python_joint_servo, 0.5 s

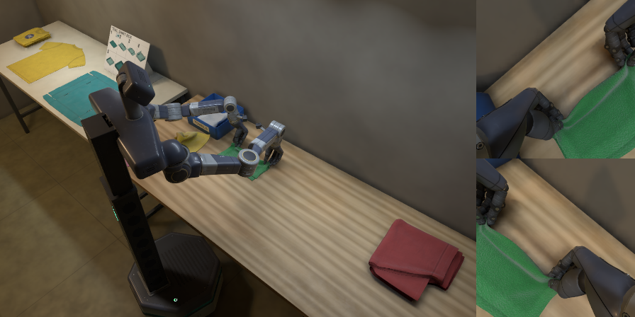R joints 9 73 -82 34 83 -74 4, 592 -82 827, -55 -5 -84, 77 37 -52, 2, tips 15 38 125, 21 53 126, 4 56 124, -13 49 121, -28 50 109. L joints 25 57 -65 64 54 -84 38, 545 112 826, -50 -21 -84, -85 -3 52, 0, tips 15 -37 125, 22 -50 126, 4 -51 125, -13 -47 122, -27 -49 110. Torso joints 574. Base. Camera -253 -1320 2305, 35 63 -69, 84 -53 -6
right.servo_j([0.155, 1.274, -1.434, 0.598, 1.452, -1.297, 0.071])
right.gripper.move(0.002)
right.move_thumb(0.015, 0.038, 0.125)
right.move_index(0.021, 0.053, 0.126)
right.move_middle(0.004, 0.056, 0.124)
right.move_ring(-0.013, 0.049, 0.121)
right.move_little(-0.028, 0.050, 0.109)
left.servo_j([0.434, 0.988, -1.138, 1.117, 0.938, -1.468, 0.671])
left.gripper.move(0.000)
left.move_thumb(0.015, -0.037, 0.125)
left.move_index(0.022, -0.050, 0.126)
left.move_middle(0.004, -0.051, 0.125)
left.move_ring(-0.013, -0.047, 0.122)
left.move_little(-0.027, -0.049, 0.110)
torso.move(0.574)
base.move(0.000, 0.000, 0.000)

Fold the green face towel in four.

right.servo_j([0.153, 1.275, -1.433, 0.594, 1.452, -1.297, 0.069])
right.gripper.move(0.022)
right.move_thumb(0.015, 0.027, 0.124)
right.move_index(0.021, 0.067, 0.126)
right.move_middle(0.004, 0.066, 0.125)
right.move_ring(-0.012, 0.064, 0.121)
right.move_little(-0.028, 0.067, 0.109)
left.servo_j([0.434, 0.989, -1.137, 1.117, 0.938, -1.469, 0.670])
left.gripper.move(0.021)
left.move_thumb(0.015, -0.027, 0.124)
left.move_index(0.021, -0.067, 0.125)
left.move_middle(0.004, -0.066, 0.125)
left.move_ring(-0.012, -0.063, 0.122)
left.move_little(-0.028, -0.068, 0.110)
